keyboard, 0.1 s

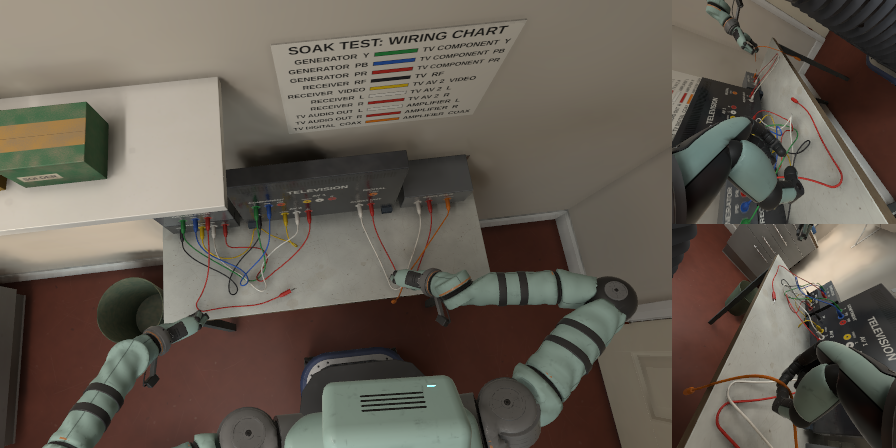R 174 1122 179, 6 98 20, -96 0 28, 0, tips 12 34 91, 16 42 92, 6 37 56. L -346 1096 77, -16 92 37, -92 0 -40, 8, tips 15 -25 91, 15 -54 92, 5 -37 62. Base. Camera 1218, 0 96 28, 100 0 0

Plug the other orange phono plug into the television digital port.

R> a10 r8 s2 e1 L> s1 x1
